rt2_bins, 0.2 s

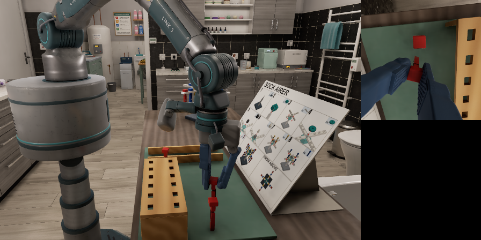R 265 -648 102, 0 0 -100, -73 69 0, 18. Base. Camera -20 -1060 413, 43 85 -31, 89 -46 -1

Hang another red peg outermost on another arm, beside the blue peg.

0 128 128 133 128 128 128 255 128 128 128
